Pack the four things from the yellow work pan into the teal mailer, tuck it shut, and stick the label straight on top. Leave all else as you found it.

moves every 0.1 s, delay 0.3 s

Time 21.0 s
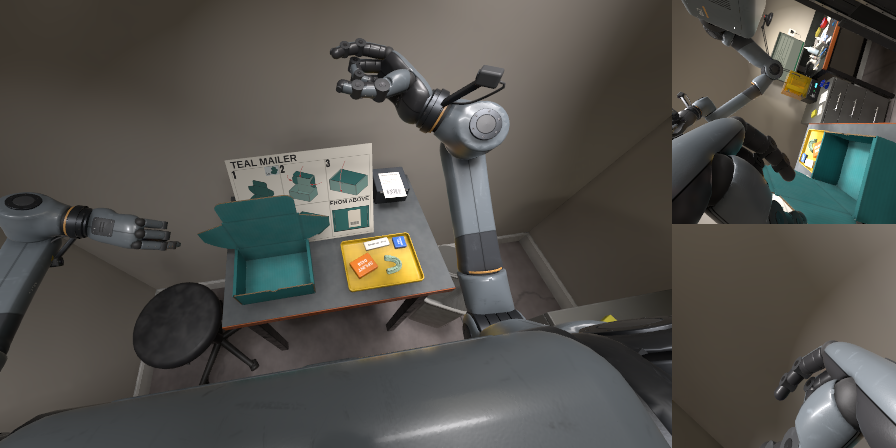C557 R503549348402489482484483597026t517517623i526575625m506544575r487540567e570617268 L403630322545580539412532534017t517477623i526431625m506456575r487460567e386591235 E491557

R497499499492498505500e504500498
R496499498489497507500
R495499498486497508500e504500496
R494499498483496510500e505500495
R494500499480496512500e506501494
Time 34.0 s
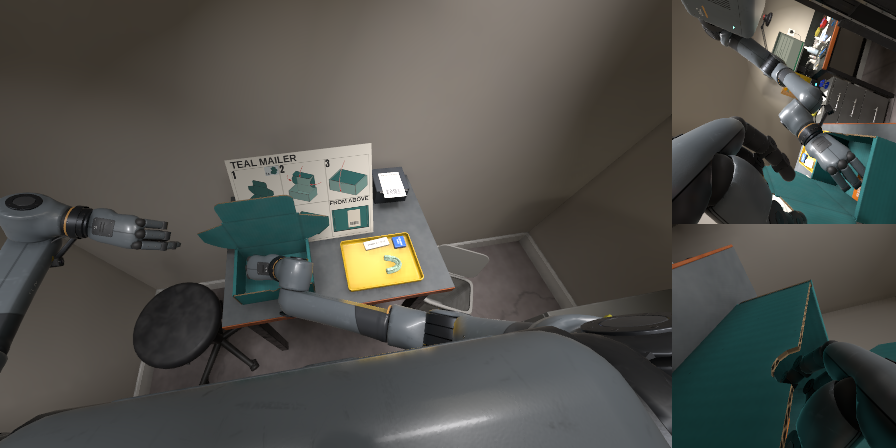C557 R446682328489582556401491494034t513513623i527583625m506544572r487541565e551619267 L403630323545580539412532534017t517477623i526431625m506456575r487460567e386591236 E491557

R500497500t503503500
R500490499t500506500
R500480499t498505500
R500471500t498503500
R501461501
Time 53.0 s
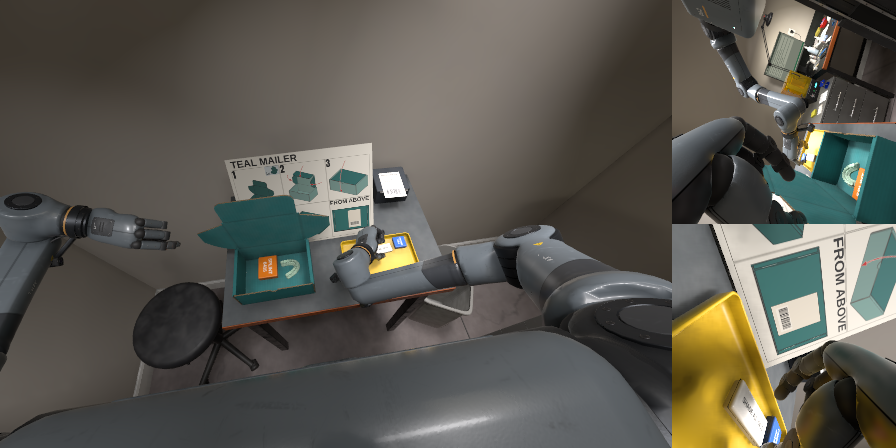C557 R534678344564574518486488598026t517517623i526575625m506544575r487540566e583597295 L403630322545580539412532534017t517477623i526431625m506456575r487460567e386591235 E491557

R500505500
R500505500
R500505500
R500505500
R500506500
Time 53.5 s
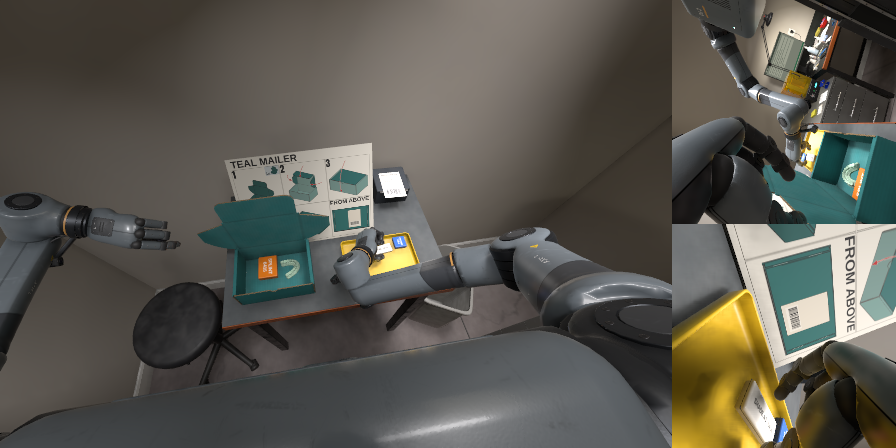C557 R534681344564574518485488598026t517517623i526575625m506544575r487540566e581598295 L403630322545580539412532534017t517477623i526431625m506456575r487460567e386591235 E491557

R500506500
R500505499
R501505499
R501506500
R500506500
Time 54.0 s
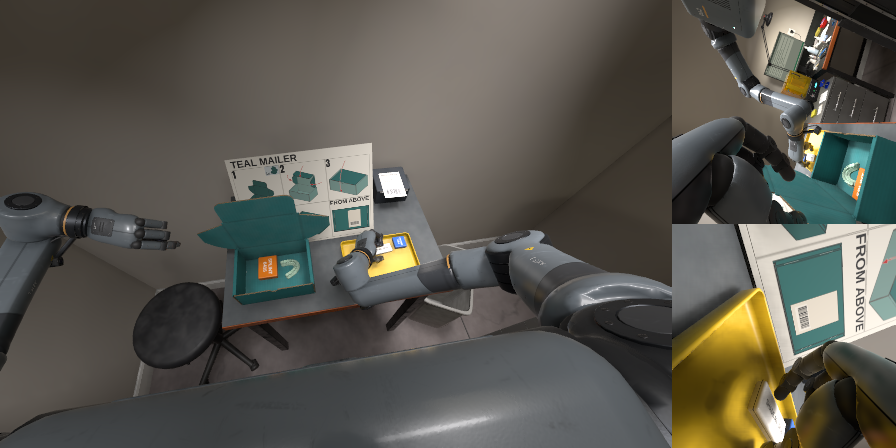C557 R534684344564574518485488598026t517517623i526575625m506544575r487540566e580599294 L403630322545580539412532534017t517477623i526431625m506456575r487460567e386591235 E491557

R500500499
Ri500501500
R501500501
hold
hold
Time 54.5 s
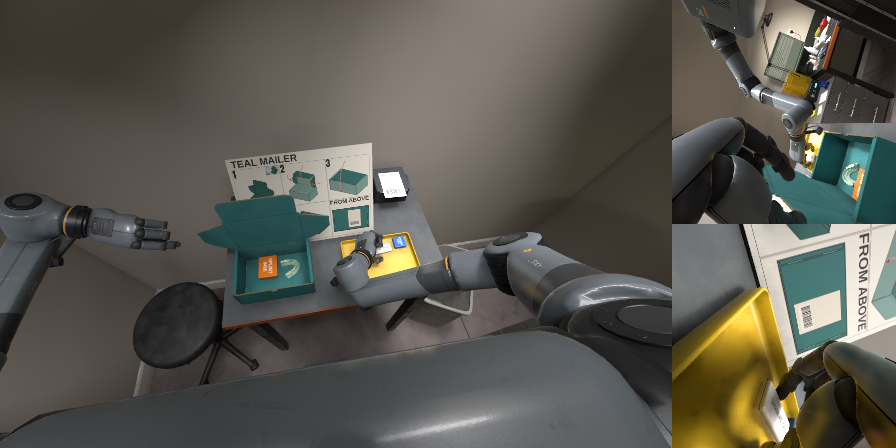C557 R534685344564574519485488598025t517518623i526575625m506544575r487540566e580600294 L403630323545580539412532534017t517477623i526431625m506456575r487460567e386591235 E491557

hold
Rt500503501i500496500
Rt500504501i500495500
R500499500t500504500i500495500
Rt500505500i500494500
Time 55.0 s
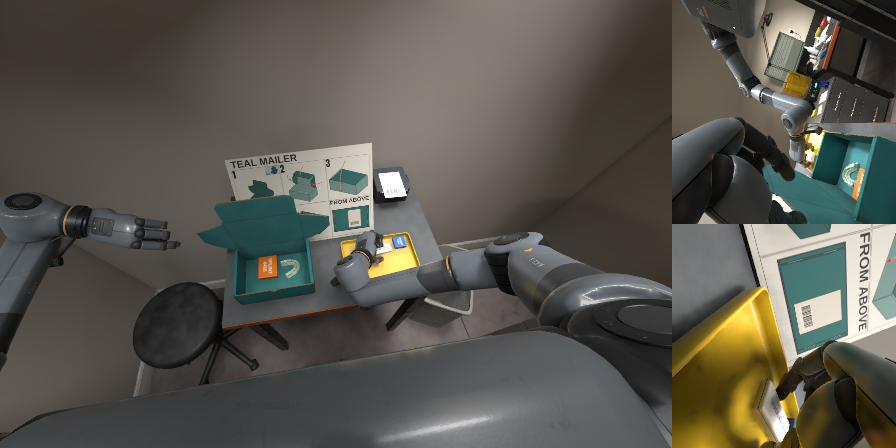C557 R534685344564574519485488598025t517518623i526575625m506544575r487540566e580600294 L403630322545580539412532534017t517477623i526431625m506456575r487460567e386591235 E491557

Rt500503499i500498499
Rt500507499i500494499m500500499r500500499
Rt500502500i500499500m500501500r500500501
Rt500503499i500495499r500499500
Rt501509498i499490497m500500497r500500498
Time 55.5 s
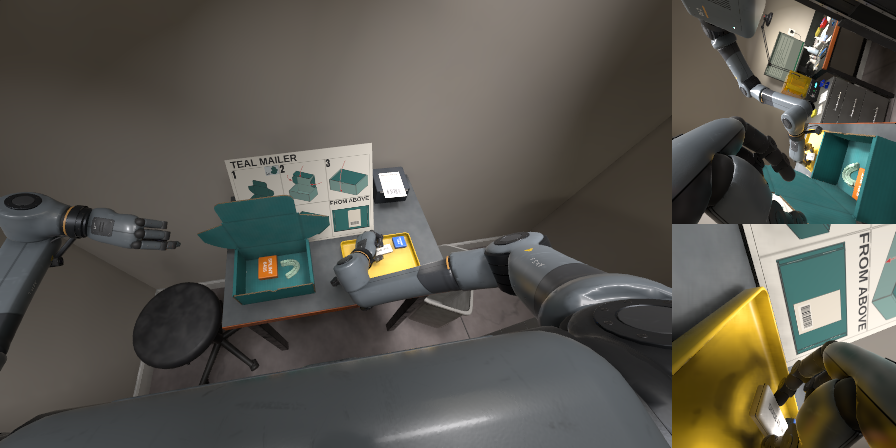C557 R534684344564574518485488598015t517524623i525568624m506544575r487540566e580600294 L403630322545580539412532534017t517477623i526431625m506456575r487460567e386591235 E491557

Rt501514497i499485496r500500497
Rr500500497
Rt502515497i499486496m500500497r500500497
Rm500500497r500500497
R500497500m500500497r500500497
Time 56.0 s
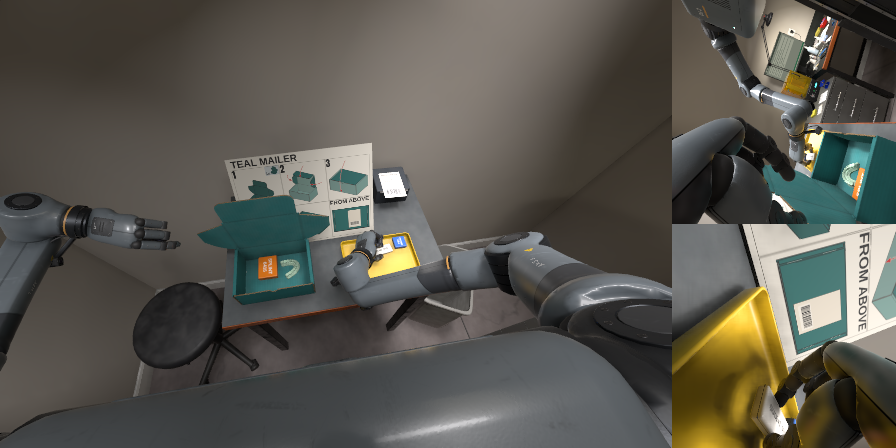C557 R534684344564574518485488598013t516526623i525566624m506544572r487540564e580600294 L403630322545580539412532534017t517477623i526431625m506456575r487460567e386591235 E491557

R500493500t504514496m500500497r500500497
R500489500
R500487500m500500497r500501497
R500486500
R500488500m500500497
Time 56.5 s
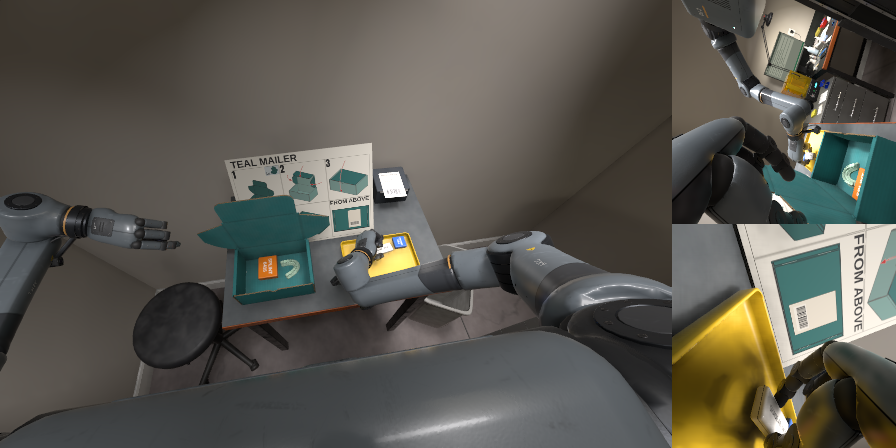C557 R534683344564574518485488598012t516526623i525566625m506544567r487540560e581599294 L403630322545580539412532534017t517477623i526431625m506456575r487460567e386591235 E491557

R500493500m500501498r500501499
hold
hold
R492496498500497500500
R481490495499492501500
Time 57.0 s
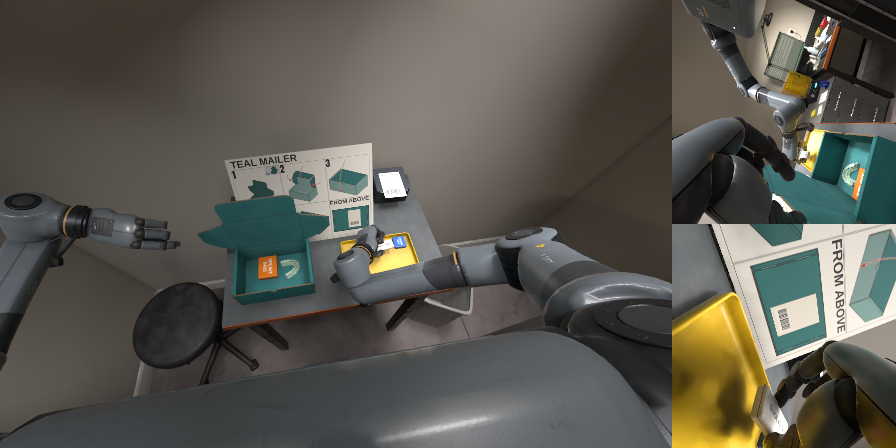C557 R534677344564574518485488598013t516526623i525566625m506545564r487542557e583597295 L403630322545580539412532534017t517477623i526431625m506456575r487460567e386591235 E491557

R467482492499486501500e497493509
R456476489498481502500e494490513
R448473487497478502500e492490514
R445472486497476502500e489490514
R443475486498476502500e485492514
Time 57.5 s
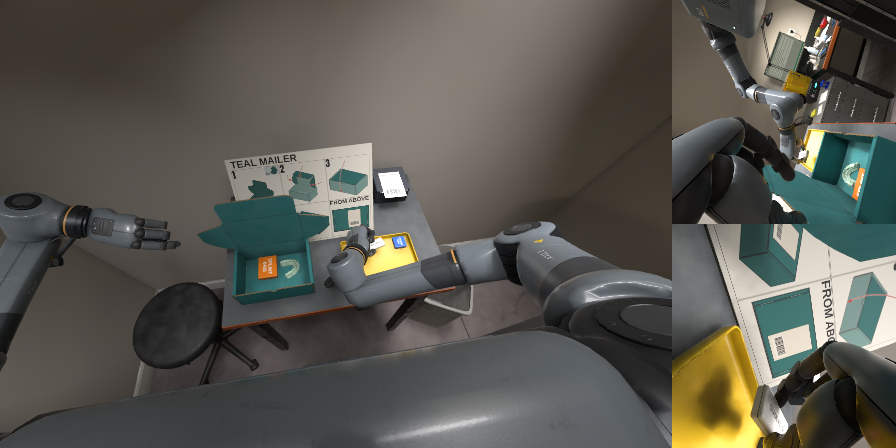C557 R521670341559576529467489594013t516526623i525566625m506545564r487542557e582594298 L403630322545580539412532534017t517477623i526431625m506456575r487460567e386591235 E491557

R443480486498476502500e482493513
R441489486497476502500e477496511
R440496486497476503500e473497510
R439501486497476503500e471498509
R439503486497476503500e469498508
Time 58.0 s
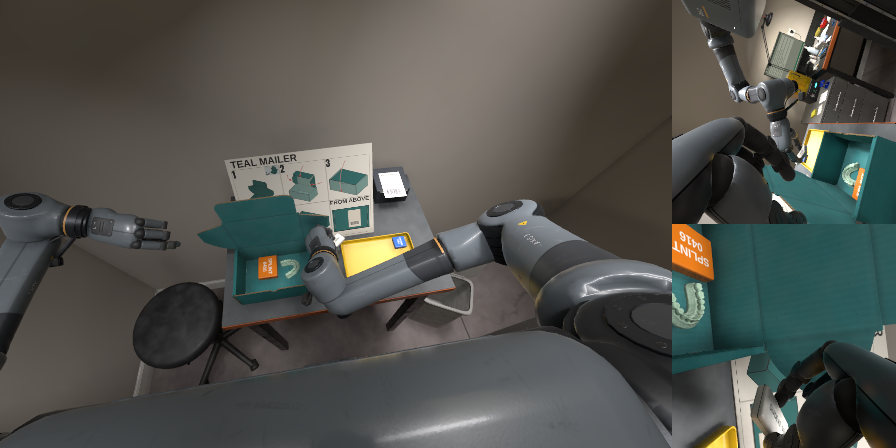C557 R490659334539579548430492571013t516526623i525566625m506545564r487542557e573591305 L403630322545580539412532534017t517477623i526431625m506456575r487460567e386591235 E491557

R440505486497477503500e468498506
R443506487497478503500e469498503
R454514490498482503500e473502499
R468523493498487502500
R483531497499493501500
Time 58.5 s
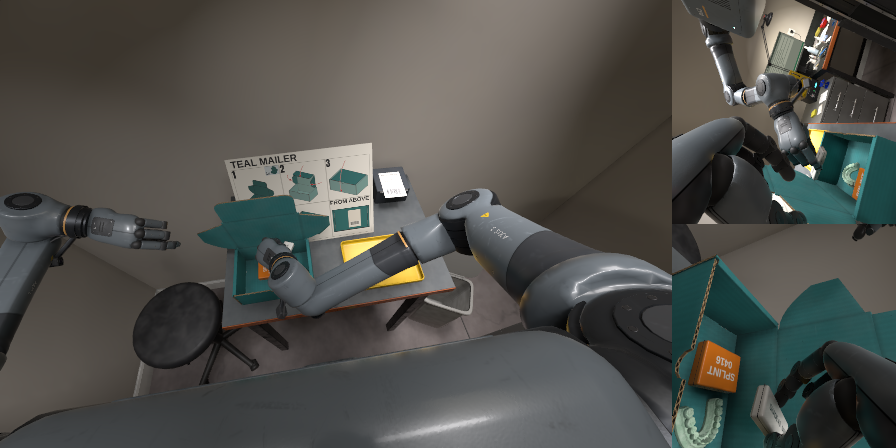C557 R457661326514582556407491536013t516526623i525566625m506545564r487542557e556590308 L403630322545580539412532534017t517477623i526431625m506456575r487460567e386591235 E491557

R495534500
R501531500
R502522500
R501513500e497503496
R501507501t503511498i499489497r500501500
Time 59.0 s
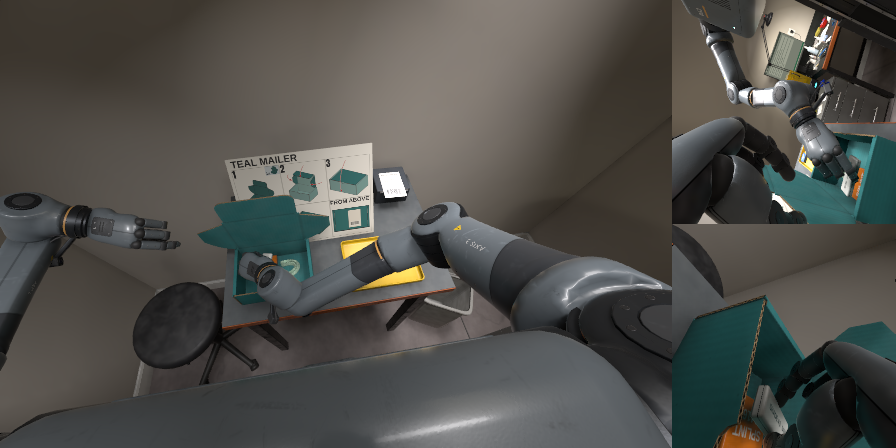C557 R448675324506583556403491524013t516526623i525566625m506545564r487542557e548596303 L403630322545580539412532534017t517477623i526431625m506456575r487460567e386591235 E491557

R500503501t501504499i500496499
Rt500499500i500501500r500499500
Rt500499500i500501500r500499500
Rt500498500i500502500
Rt500498500i500502500
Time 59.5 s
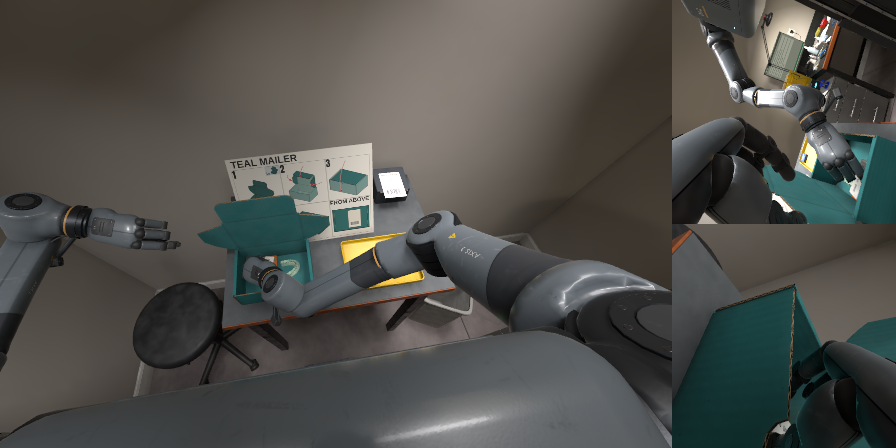C557 R448679324506583556403491524014t517525623i525566625m506545564r486543557e546597302 L403630322545580539412532534017t517477623i526431625m506456575r487460567e386591235 E491557

Rt500496500i500503500
Rt500497500i500503500m500500501r500500501
Rm500499505r500499505
Ri500502500m500500506
R500499500m500500506r500499506
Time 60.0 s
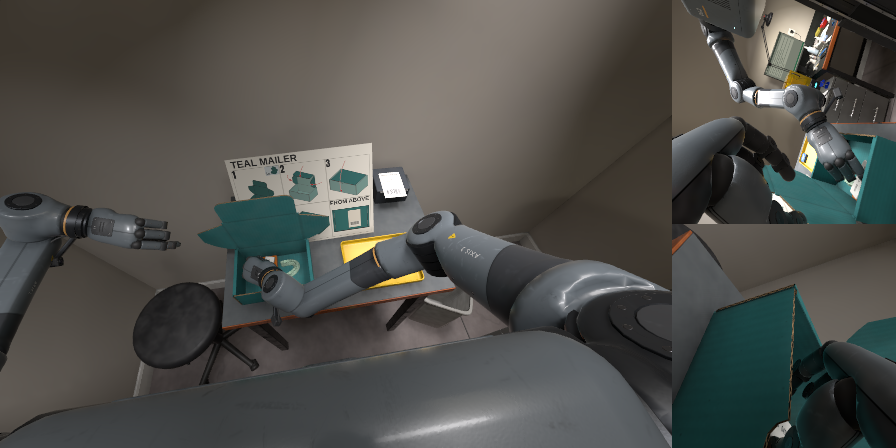C557 R448679324506583556403491524020t516521623i526571625m506545564r487542557e546597302 L403630322545580539412532534017t517477623i526431625m506456575r487460567e386591235 E491557

R500496500m500500506r500500505
R500491500m500499505r500500504
R500481500r500500503
R502471501500499500500t500497500i500503500m500500502
R510466503500499501500t501491500i501509500e518482517
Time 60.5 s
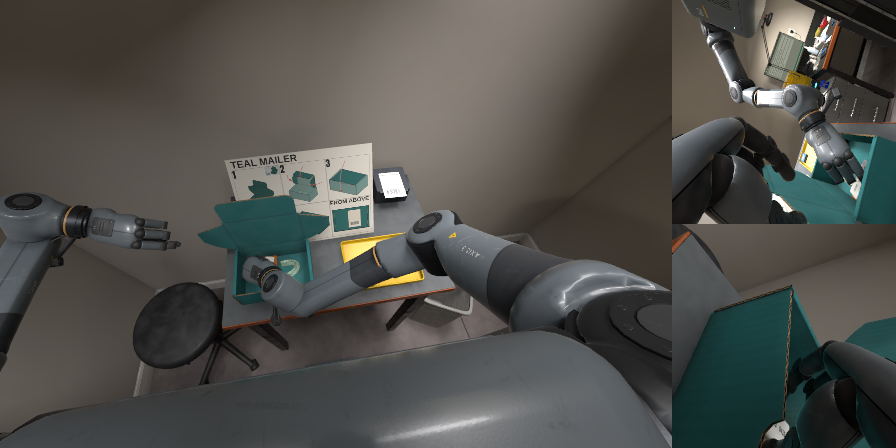C557 R448678324506583556403491524021t516520623i526572625m506544572r487540565e546597302 L403630322545580539412532534017t517477623i526431625m506456575r487460567e386591235 E491557

R523468506501498501500i501508500e528479517
R539477510502497501500e542479513
R553486515502496502500e554480507
R563493517502496502500e561479500
R566497517503495502500e562479492
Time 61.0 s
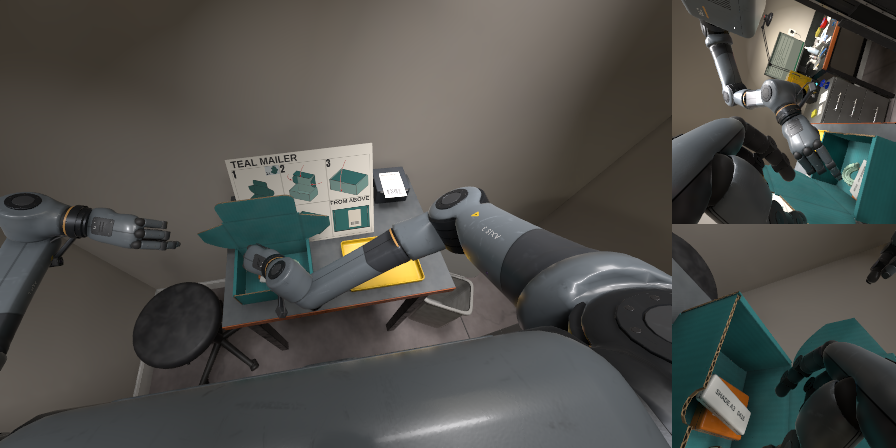C557 R454663326503582557403489521033t517513623i527580625m506544575r487540567e555589309 L403630322545580539412533534017t517477623i526431625m506456575r487460567e387591235 E491557

R566501516503495502500e559481485
R564505516502495503500e555484479
R562509516502495503500e549487474
R561513516502495502500e542491471
R562516516502495502500e531486479
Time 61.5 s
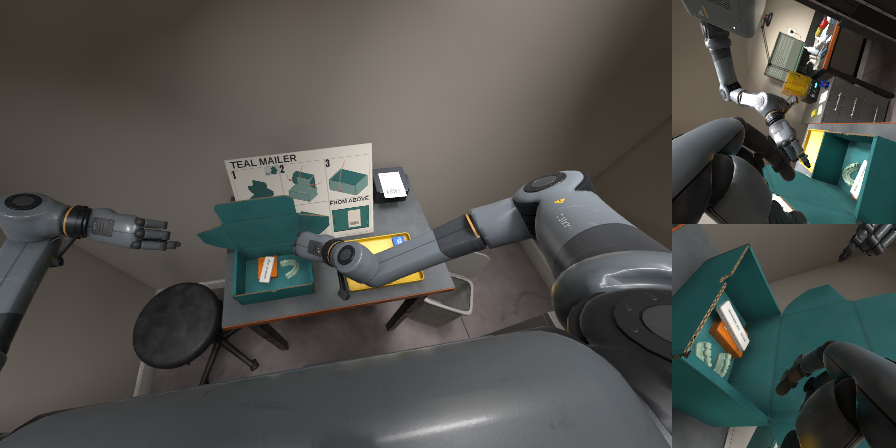C557 R486660334495580560402484513034t517511623i527581625m506544575r487540567e585578307 L403630322545580539412532534017t517477623i526431625m506456575r487460567e386591235 E491557

R563518516502496501500e518478493
R562517517502496501500e508475503
R560517517502495502500e502477507
R559516516502495502500e499483507
R554514515502496501500
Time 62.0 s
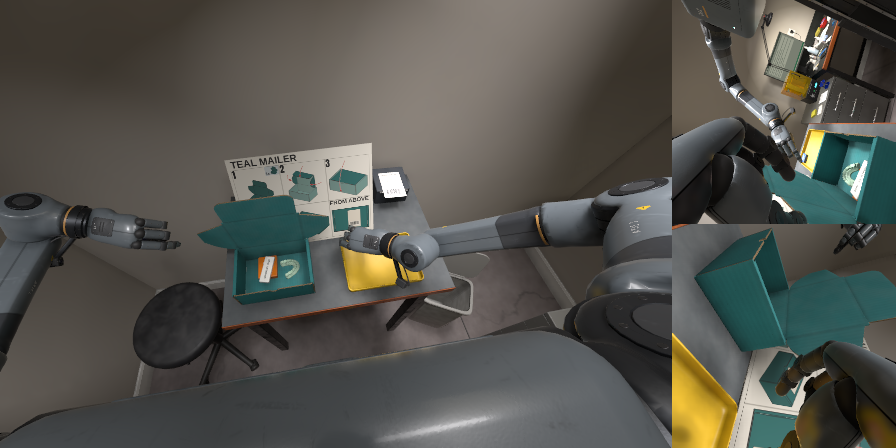C557 R521667344485576564402479502035t517511623i527581625m506544575r487540567e605567297 L403630322545580539412532534017t517477623i526431625m506456575r487460567e386591235 E491557

R541510511501497501500
R527506507
R513504503500499500500
R504502501
R500500500
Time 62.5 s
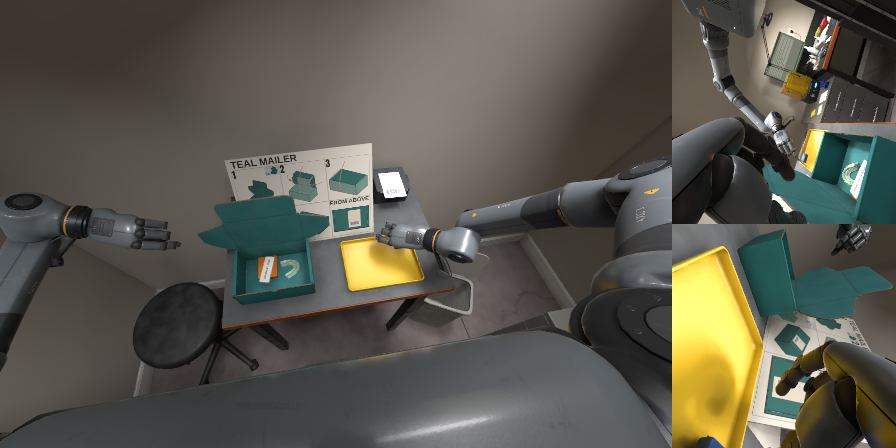C557 R544673350478573564403476495035t517511623i527581625m506544575r487540567e605563299 L403630322545580539412532534017t517477623i526431625m506456575r487460567e386591235 E491557

hold
R501500500500500499500t499498500i500502500
R504501500500500497500
R507501499501500495500t500498500
R512502499501500493500
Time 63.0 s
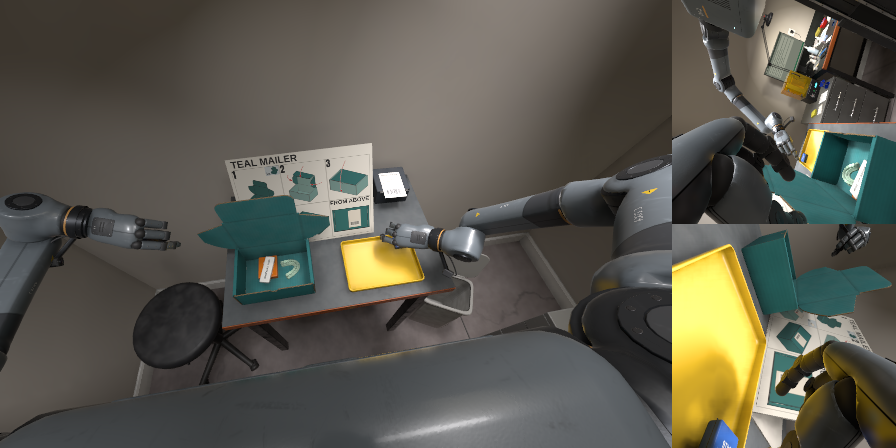C557 R546674350478574564403476494035t517511623i527581625m506544575r487540567e605563300 L403630322545580539412532534017t517477623i526431625m506456575r487460567e387591235 E491557

R515503499501500492500
R513502500501501493500
R509501500501501495500
R504501499501500497500
hold
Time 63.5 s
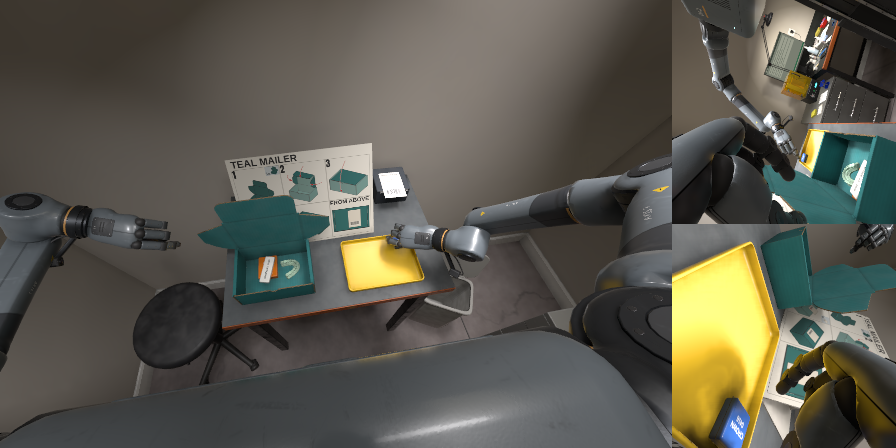C557 R553675350487574566401488495037t517509623i527583625m506544575r487540567e606561299 L403630322545580539412532534017t517477623i526431625m506456575r487460567e386591235 E491557

R500500500
hold
Rt500501500i500499500
R497500499499499502500t500506500i500495500m500500499r500500499
R494500499499499504500t500502500i500498500m500499500r500499500
R490500499499498507500t500506500i500495500m500500499r500500499
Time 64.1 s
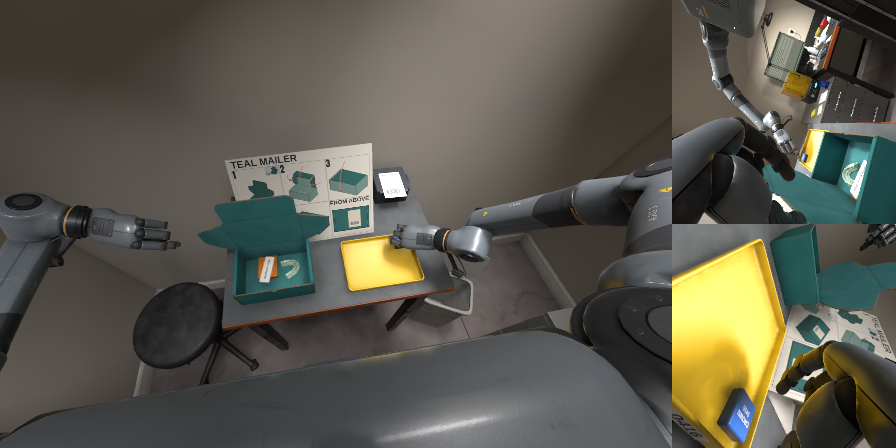C557 R554676350489574566401491494037t517509623i527583625m506544575r487540567e607560298 L403630322545580539412532534017t517477623i526431625m506456575r487460567e386591235 E491557

R487500498499498509500t500499500i500501500m500500501r500500501
R488500498498498508500
R492500498499499505500i500503500
R496500499
R499500499500500501500
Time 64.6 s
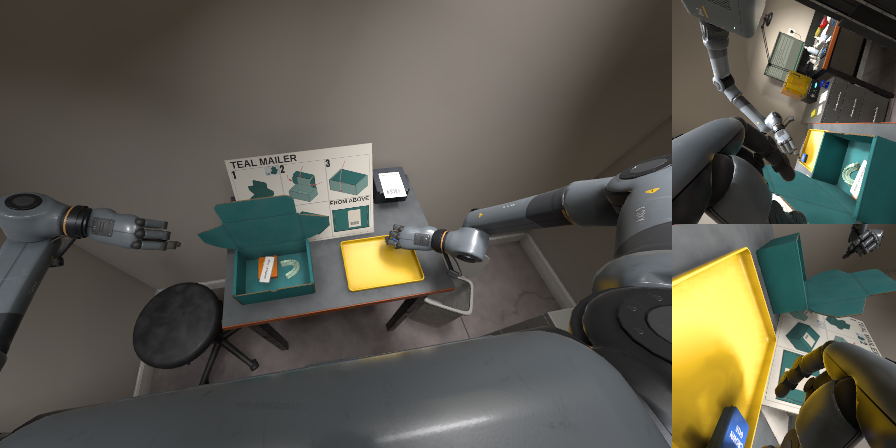C557 R548676349478574564403479492032t517513623i527580625m506544575r487540567e605563300 L403630322545580539412532534017t517477623i526431625m506456575r487460567e386591235 E491557

R500500500
hold
hold
R499502500
R499504500500501500500
R500505500
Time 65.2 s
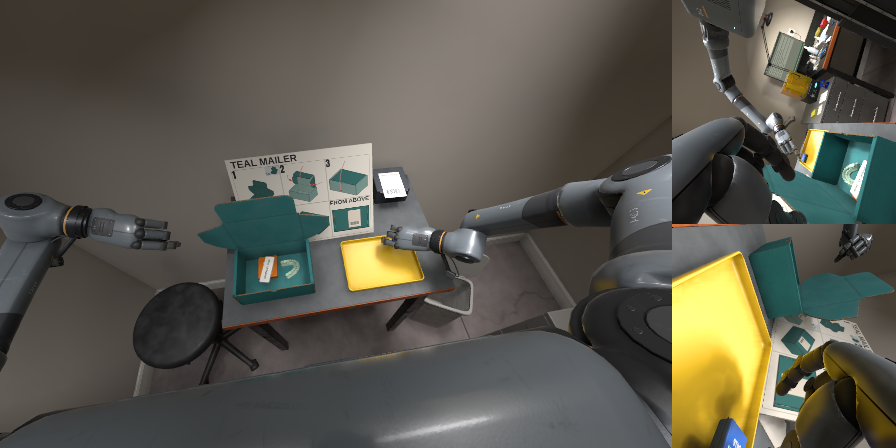C557 R547676349476574563403476491034t517512623i527581625m506544575r487540567e604564300 L403630322545580539412532534017t517477623i526431625m506456575r487460567e386591235 E491557

R500505500500501500500
R500504500
R500504500
R500505500
R500505500
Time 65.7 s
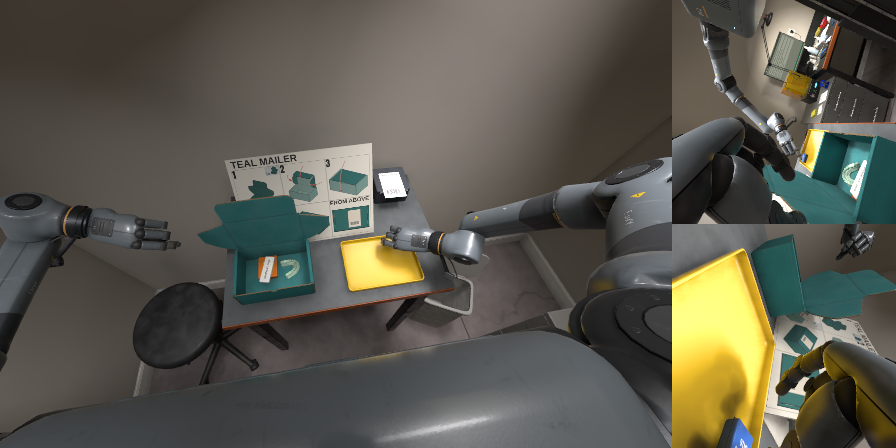C557 R547678349477574564403476493034t517512623i527581625m506544575r487540567e603566300 L403630322545580539412532534017t517477623i526431625m506456575r487460567e386591235 E491557

R500505500
R500505500
R500504500
R500500500
hold
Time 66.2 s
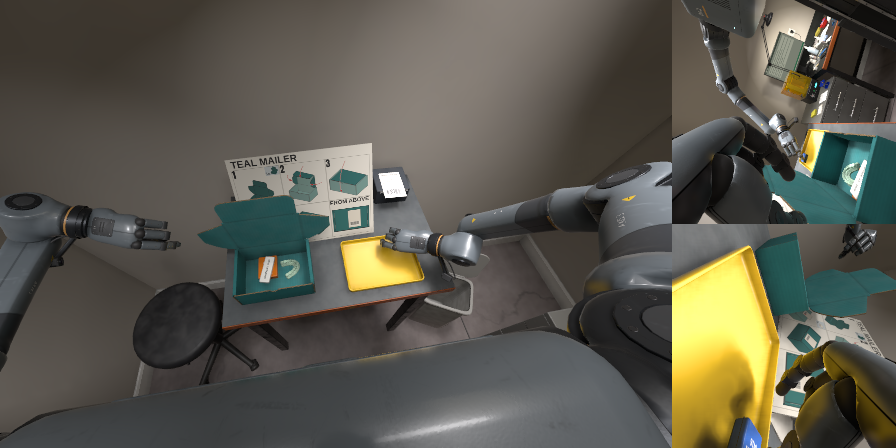C557 R547681349477574563403476493034t517512623i527581625m506544575r487540567e602568300 L403630322545580539412532534017t517477623i526431625m506456575r487460567e386591235 E491557

Rt501499501
hold
hold
hold
R501502500t501499500
R500503500
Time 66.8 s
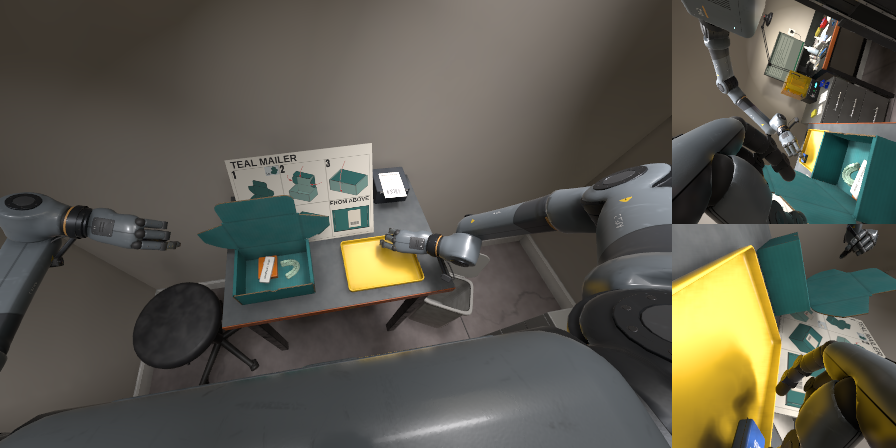C557 R547681349477574564403476493034t516512624i527581625m506544575r487540567e602568300 L403630322545580539412532534017t517477623i526431625m506456575r487460567e386591235 E491557

R498503499
R496502499t502498500
R493502499
R491502499t504500500
R490502498
R490502498
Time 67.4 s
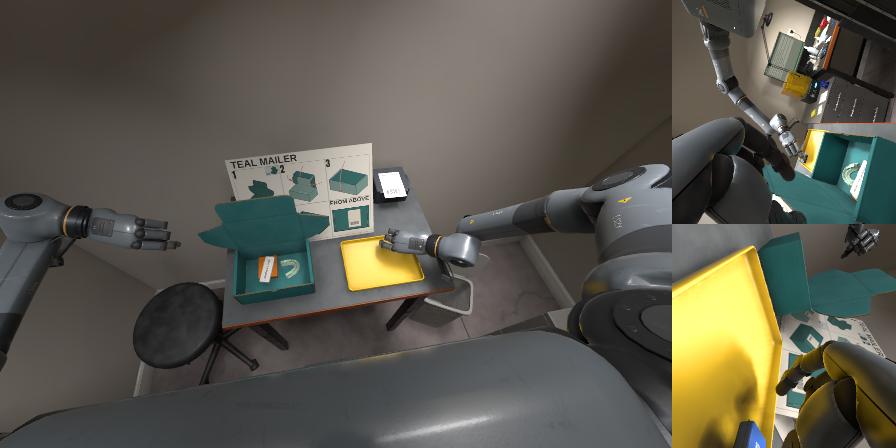C557 R546681349478574564403477493035t515511624i527581625m506544575r487540567e602569300 L403630323545580539412532534017t517477623i526431625m506456575r487460567e386591235 E491557

R490502498t505502500
R492501498t506502500
R495494498t506502500
R499487499500500500500t506502500
R507489501501500497500t501501500
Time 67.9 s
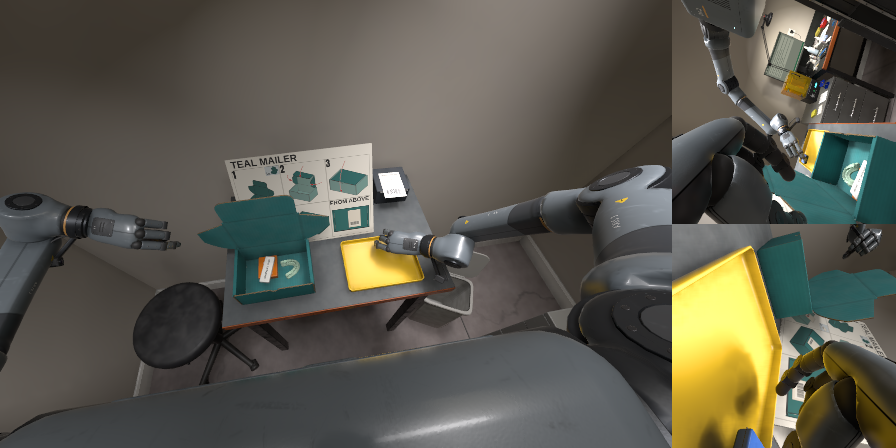C557 R542681349478574564403477493036t515510623i527581625m506544575r487540567e601569301 L403630323545580539412532534017t517477623i526431625m506456575r487460567e386591235 E491557

R515495502501500493500t497500500
R517499502501500491500
R515500502501500492500
R509500502501500495500t499500500
R503500501
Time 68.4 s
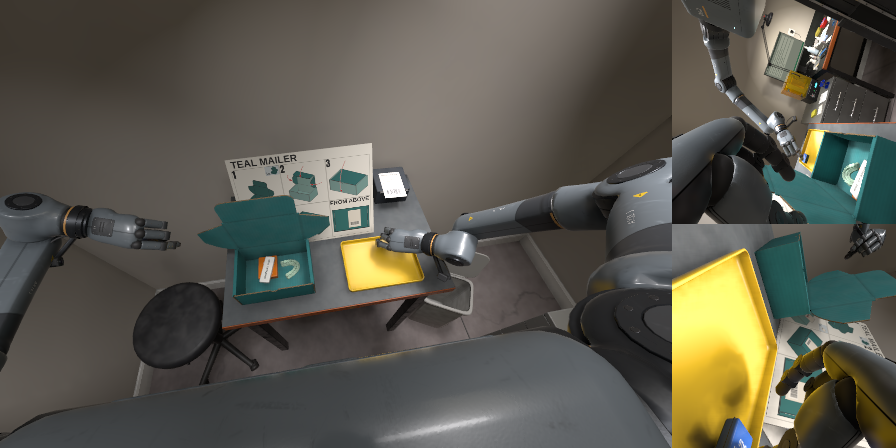C557 R544677348482574565402482493034t520512623i527581625m506544575r487540567e604565300 L403630322545580539412532534017t517477623i526431625m506456575r487460567e386591235 E491557

hold
hold
R500501499t500503500i500497500m500500499r500500499
R501503499t500507500i500493500m500500498r500500498
R501505500500499500500t500501500i500499500m500500499r500500499
R500506500m500500501r500500501
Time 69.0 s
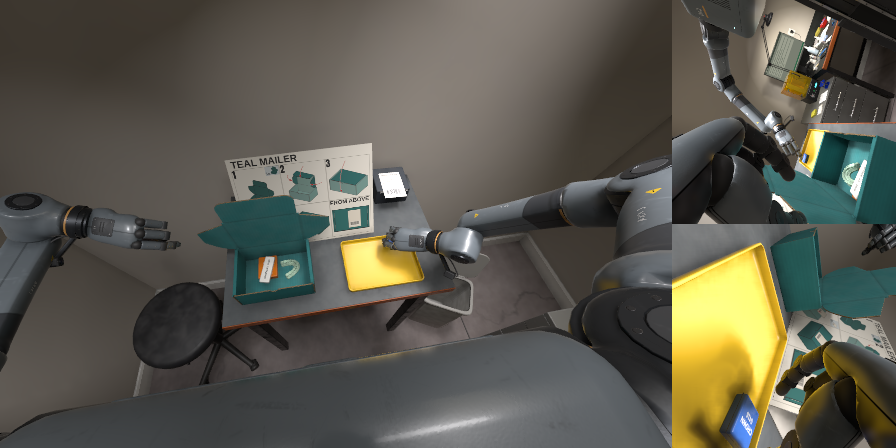C557 R549677349488574566401490492034t517512623i527581625m506544575r487540567e605562299 L403630322545580539412532534017t517477623i526431625m506456575r487460567e386591235 E491557

R500506500m500500501r500500501
R500505499
R500505500
R500505500t500499500
R500505500
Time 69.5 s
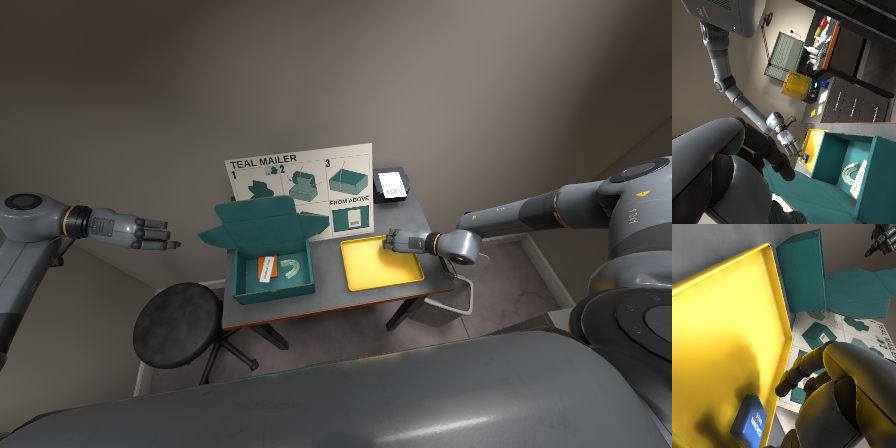C557 R549680349487574566401490492032t517513623i527579625m506544575r487540567e604564300 L403630322545580539412532534017t517477623i526431625m506456575r487460567e386591235 E491557

R501505500
R500506500
R500506500
R500505500
R501505500
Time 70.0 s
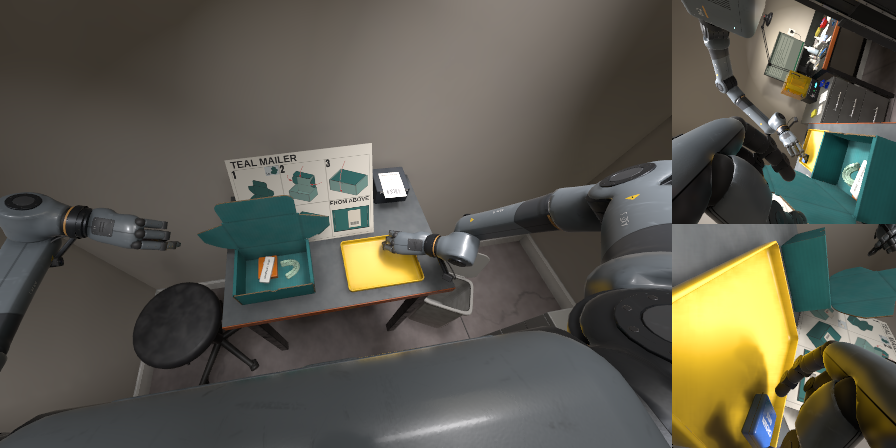C557 R549683349487574566401490492033t517512623i527580625m506544575r487540567e603567300 L403630322545580539412532534017t517477623i526431625m506456575r487460567e386591235 E491557

R500505500
R500505500
R500505500
R500500500i500501500
hold
